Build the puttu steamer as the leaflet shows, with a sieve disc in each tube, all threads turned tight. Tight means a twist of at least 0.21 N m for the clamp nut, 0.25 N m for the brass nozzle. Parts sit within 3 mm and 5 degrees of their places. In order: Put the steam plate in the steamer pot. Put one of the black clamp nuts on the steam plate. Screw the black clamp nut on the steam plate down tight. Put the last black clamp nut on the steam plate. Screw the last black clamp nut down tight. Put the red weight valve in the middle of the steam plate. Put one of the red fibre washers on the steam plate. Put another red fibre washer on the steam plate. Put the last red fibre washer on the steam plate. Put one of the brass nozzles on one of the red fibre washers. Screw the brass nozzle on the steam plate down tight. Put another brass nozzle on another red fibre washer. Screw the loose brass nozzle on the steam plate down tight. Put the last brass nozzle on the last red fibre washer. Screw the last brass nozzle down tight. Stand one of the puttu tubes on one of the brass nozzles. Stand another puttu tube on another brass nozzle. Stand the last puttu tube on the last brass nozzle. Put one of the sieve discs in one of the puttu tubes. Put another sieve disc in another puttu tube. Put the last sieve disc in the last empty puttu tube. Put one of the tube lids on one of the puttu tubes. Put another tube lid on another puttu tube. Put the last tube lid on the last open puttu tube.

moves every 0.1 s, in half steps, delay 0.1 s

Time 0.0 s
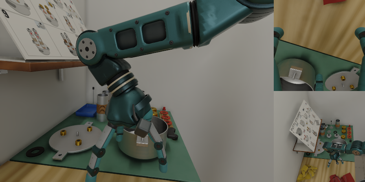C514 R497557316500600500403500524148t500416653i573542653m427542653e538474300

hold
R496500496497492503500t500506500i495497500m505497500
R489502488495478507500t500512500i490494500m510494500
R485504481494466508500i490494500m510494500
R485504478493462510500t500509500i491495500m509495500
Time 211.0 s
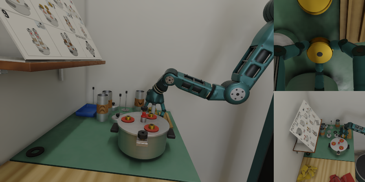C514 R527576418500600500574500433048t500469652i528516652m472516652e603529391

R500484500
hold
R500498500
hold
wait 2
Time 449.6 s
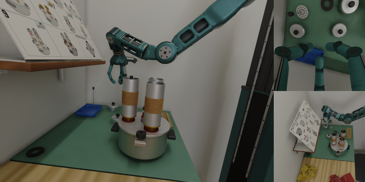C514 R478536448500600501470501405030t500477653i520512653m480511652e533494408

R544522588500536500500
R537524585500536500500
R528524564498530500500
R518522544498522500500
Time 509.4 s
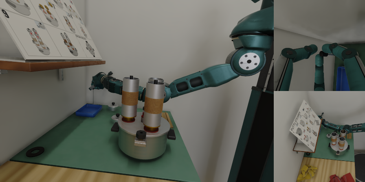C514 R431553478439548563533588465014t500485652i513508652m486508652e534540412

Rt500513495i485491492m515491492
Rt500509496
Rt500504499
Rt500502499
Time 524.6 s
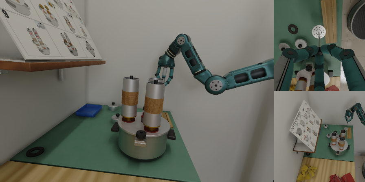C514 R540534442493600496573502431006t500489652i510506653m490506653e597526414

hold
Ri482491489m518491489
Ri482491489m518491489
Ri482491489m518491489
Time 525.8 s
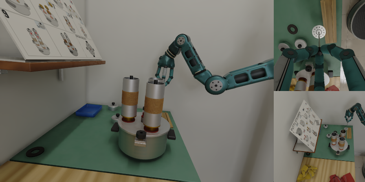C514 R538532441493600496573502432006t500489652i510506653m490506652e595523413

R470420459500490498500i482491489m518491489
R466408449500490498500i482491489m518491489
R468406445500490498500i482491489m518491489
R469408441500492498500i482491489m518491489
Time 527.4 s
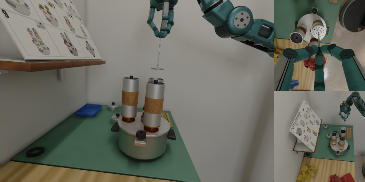C514 R521479385503600498590496456006t500489652i510506653m490506652e582468380

R498512500500498500500i482492489m518492489
Ri482492489m518492489
R502498500i482492489m518492489
Ri482492489m518492489
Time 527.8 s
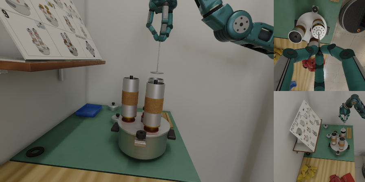C514 R520481385503600498590496457006t500489652i510506653m490506652e581469380

Ri482492489m518492489
R498506500i482492489m518492489
R498518500i482492489m518492489
R498526500i482492489m518492489
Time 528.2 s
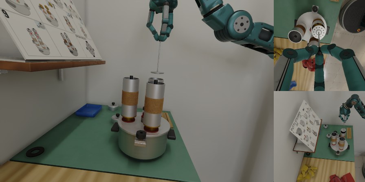C514 R520482384503600498590496457006t500489652i510506653m490506652e581471380

R500528500i482492489m518492489
R500524500i482492489m518492489
R500524500502500498500i482492489m518492489
R500522500i482492489m518492489
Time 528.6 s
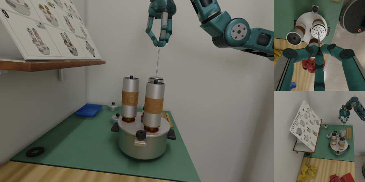C514 R520487384503600498590496457006t500489652i510506653m490506652e580477379

R500522500i482492489m518492489
R500518500i482492489m518492489
R500510500i482492489m518492489
Ri482492489m518492489
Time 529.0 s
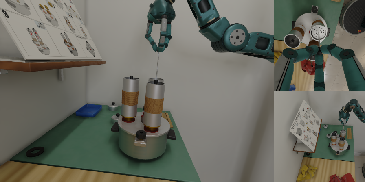C514 R520492384504600499590496457006t500489652i510506653m490506652e580480379

Ri482492489m518492489
Ri482492489m518492489
R500506500i482492489m518492489
R500526500i482492489m518492489
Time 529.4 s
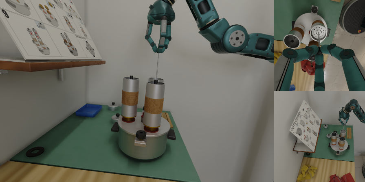C514 R520492384504600499590496457006t500489652i510506653m490506652e580481379

R500546500i482492489m518492489
R500560500i482492489m518492489
R500566500i482492489m518492489
R500568500i481492489m518492489
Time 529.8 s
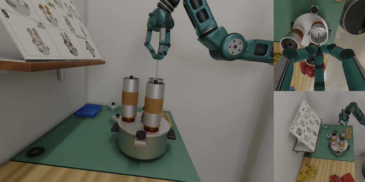C514 R520501384504600499590496457006t500489652i510506653m490506652e580492379

R500564500i481492489m518492489
R502554500i481492489m518492489
R502544500i481492489m518492489
R500532500i481492489m518492489
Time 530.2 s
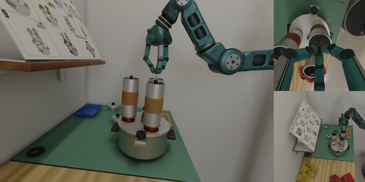C514 R520514384504600499590496457006t500489652i510506653m490506652e581502379

R500522500t500506497i488495494m511495494
Rt500501499i498499499m502499499
Rt500499500i501500500m499500500
R500500500t500498500i501501500m499501500
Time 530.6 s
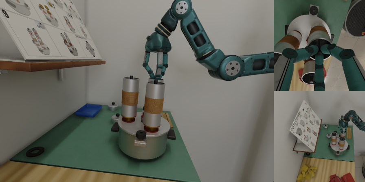C514 R520518384504600499590496457008t500488652i511506653m489506653e582504379

Rt500498500i501501500m499501500
Rt500498500i502501500m498501500
Rt500497500i503502500m497502500
Rt500499500m498501500
Ri501501500
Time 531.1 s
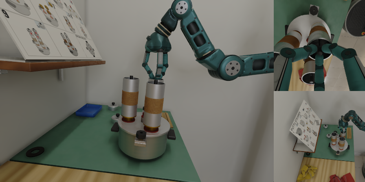C514 R520518384504600499590496457014t500485652i513508653m487508653e582504379

Rt500499500
R500494500i500500499
R500480500
R500468500m499500500
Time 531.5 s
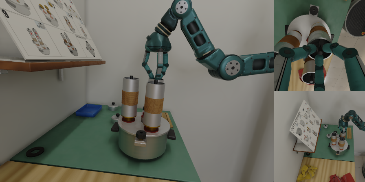C514 R520516384504600499590496457016t500483652i514508652m486508653e582503379

R500464500t500499501
R500470500
R500484500
hold
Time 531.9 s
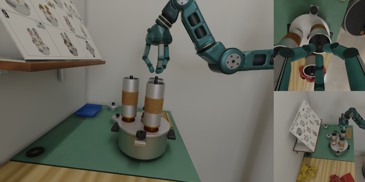C514 R520510384504600499590496457018t500482653i515508652m485509653e581498379

R500500500
hold
R497496507500502502500t500496500i504502501m496502500
R490488522501508504500t500491500i508505501m492505500
R479490542501512508500i508504500
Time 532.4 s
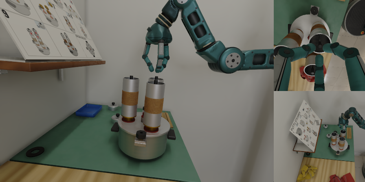C514 R519509386503600499589497455024t500479653i517510653m482510653e581497380

R465506567501512508500
R458530583501510508500
R458554585501508506500
R467572575501506504500
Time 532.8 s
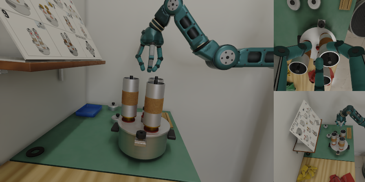C514 R511514401498600500586502449036t500474653i523513652m477513653e581496388

R475584565503504504500
R482592558
R487598551501502504500
R492600546501502504500
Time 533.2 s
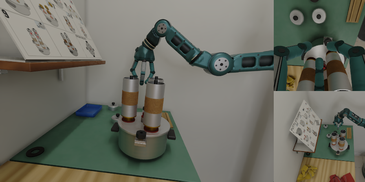C514 R507533413497600501585503447036t500474653i523513652m477513653e583504395

R495602541
R499604537501500504500
R499606531501500504500
R500598524
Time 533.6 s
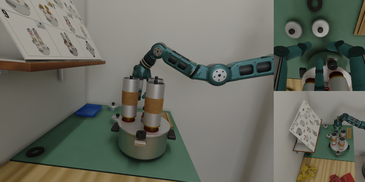C514 R506554421495600501584505447036t500474653i523513652m477513653e587515399

R501576516502500502500
R499548508
R498522500
R500506500500500502500
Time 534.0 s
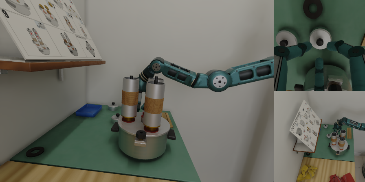C514 R506565423494600502584506447036t500474653i523513652m477513653e588519399

hold
hold
hold
R498514498
R498530498
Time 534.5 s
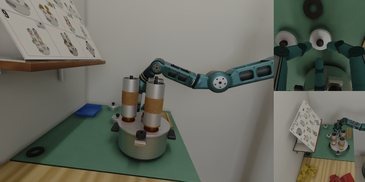C514 R506566423493600502584507447036t500474653i523513652m477513653e589520399

R498540500
R498538500500502500500
R498534500
R498528500
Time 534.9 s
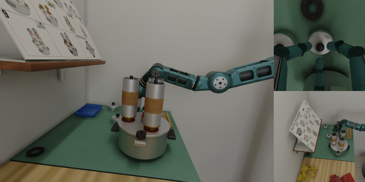C514 R506573423494600502584506446036t500474653i523513652m477513653e589520399

R500516500
hold
hold
R500500500t500504499i498499500m503498499
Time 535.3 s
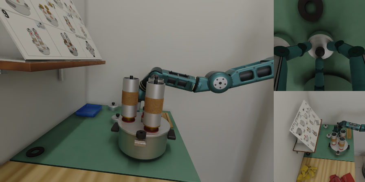C514 R506576423493600502584507446036t500474653i523513652m477513653e589520399

Rt500506499i496498500m505497499
Rt500506500
Rt500504500i496498500m504498500
Rt500504500i496498500m504498500
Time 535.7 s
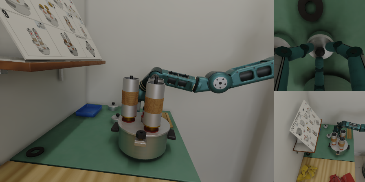C514 R506576423493600502584507446026t500480652i519511652m482511652e589520399

Rt500505500i496498500m504498500
Ri496498500m504498500
Rt500504500i496498500m504498500
Ri499500500m504498500
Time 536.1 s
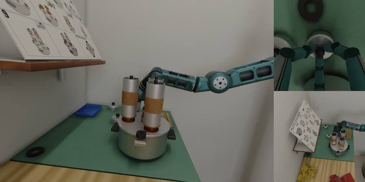C514 R506576423493600502584507446017t500484653i516509653m486508653e589520399

Rt500502499i497498499m502499499
Rt500506497i492495496m507496496
Rt500508496i489494494m509495494
R500498500
R500490500t500507497
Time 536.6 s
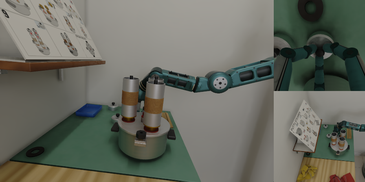C514 R506576423494600502584507446015t500485652i515508652m487508652e589520399

R500480500m508495496
R500474500
R500476500
R500484500
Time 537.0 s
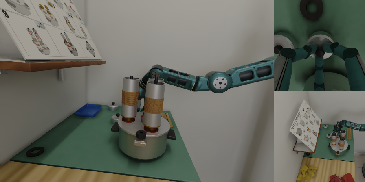C514 R506572423493600502584507446015t500485652i515508652m487508652e589520399

hold
hold
hold
R500476498500498500500
R497450496
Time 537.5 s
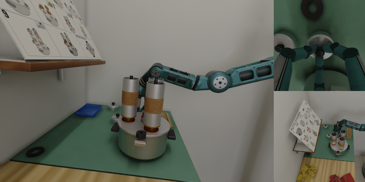C514 R506571423494600502584506446015t500485652i515508652m486508652e589520399

R495418495500498502500
R494398491500496500500
R493386483500496500500
R492384477500496500500
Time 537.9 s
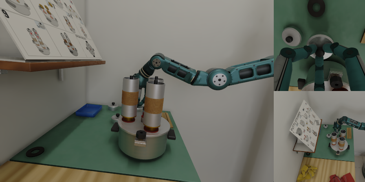C514 R505553422493600502585507448015t500485652i515508652m486508652e586513399

R493390471502496500500
R492390467502494500500
R492394457
R493396448500496500500
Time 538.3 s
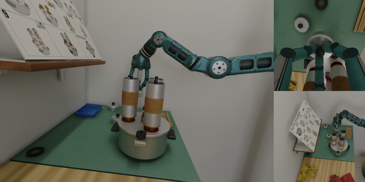C514 R503533417492600503587508451015t500485652i515508652m486508652e583503396

R497402436500494500500
R501410427500494500500
R507422417502494500500
R514432410502494500500
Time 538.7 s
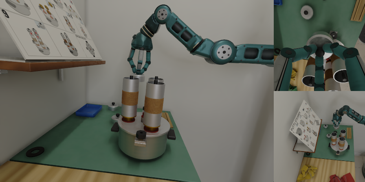C514 R503511402492600503588508454015t500485652i515508652m486508652e580487387

R521446401500494500500
R528460395500494498500
R536474394500494498500
R542486393500494498500t500508496i489494494m510494495
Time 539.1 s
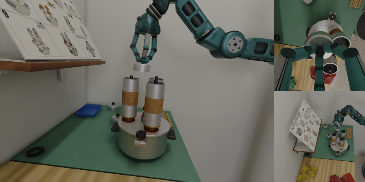C514 R507501382492600503590508458015t500485652i515508652m486508652e580486375

R544498395500494498500
R539506401500492498500t500509495i487492493m512493494
R526518432499492496500t500510495
R512530463499494496500t500506497i491494495m508495496
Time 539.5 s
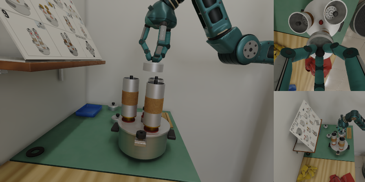C514 R516501361492600503593508463014t500486652i515508652m487508652e582492363

R502524489500496498500t500507497i490494495
Rt500506497i491494495
hold
hold
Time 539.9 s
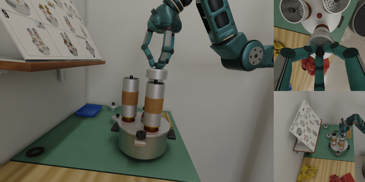C514 R516505358494600502593507465015t500485652i515508652m487508652e583494362

R502510502500500498500
R500520502
R500526502
R500524502
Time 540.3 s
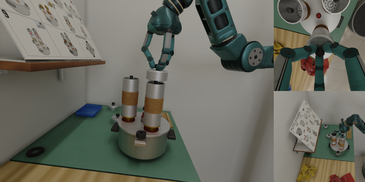C514 R516507359494600502593506465015t500485652i515508652m487508652e583496362

R500524500
R500520500
R500512500
R500504500
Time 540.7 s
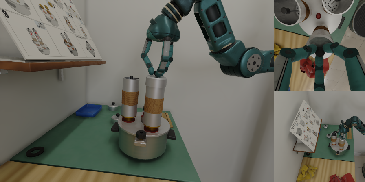C514 R516511359495600502593506465015t500485652i515508652m487508652e583500363

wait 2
Rt500505498i493495496m506497497
Rt500502499i498498499m502499499
Rt500499500i501500500m499500500
Rt500499500i501501500m499501500
Rt500498500i502501500m498501500
Rt500498500i502501500m498501500
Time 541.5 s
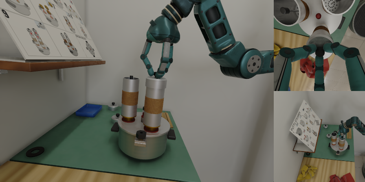C514 R516512359495600502594506465019t500483652i517510652m485509652e583500363

Rt500494500i504503500m495503500
Rt500494500
hold
hold
R500498500
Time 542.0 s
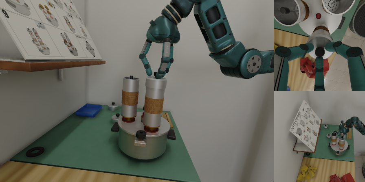C514 R516512359495600502594506465029t500477652i520512652m480511652e583500363

R500484500i501501500
R500470500
R500462500m499500500
R500466500
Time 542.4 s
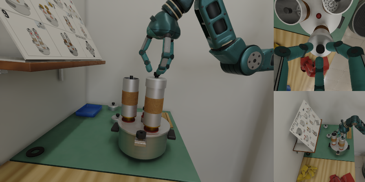C514 R516507359495600502594506465030t500477652i521512652m480512652e583496363

R500478500
Ri499500500
hold
hold
B504500500
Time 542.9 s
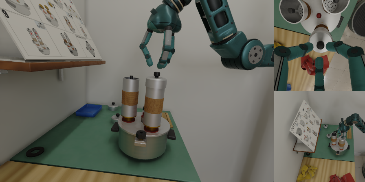C514 R516504359495600502594506465031t500477652i521512652m480512652e582493362

B517500500
B533500500
R490506502 B546500500
B550500500
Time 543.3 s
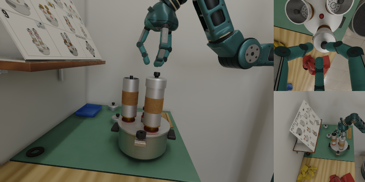C514 R509503359494600502593507465030t500477652i520512652m480512652e571494363

B545500500
B531500500
B514500500
hold
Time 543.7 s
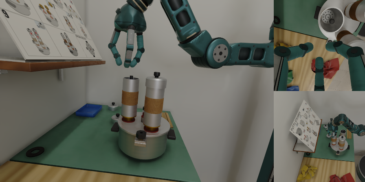C514 R490506360495600502594505465030t500477652i520512652m480512652e557493364

hold
hold
hold
hold
